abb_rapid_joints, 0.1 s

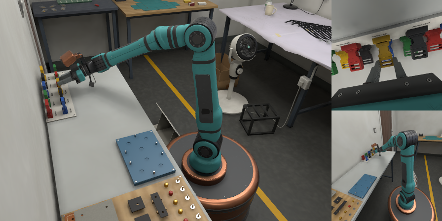R joints 68 6 114 99 41 -117, 482 -656 925, 86 -41 -29, 43 90 -1, 34. Base. Camera 1007 482 1632, -61 -51 -60, -66 75 4
MoveAbsJ [68.0,6.1,113.8,99.1,41.1,-117.2], vmax, fine, tool0;
g_MoveTo 33.5;
Set_base [0.0,0.0,0.0];

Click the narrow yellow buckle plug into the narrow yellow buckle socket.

MoveAbsJ [68.0,6.3,114.1,99.8,41.2,-118.0], vmax, fine, tool0;
g_MoveTo 23.5;
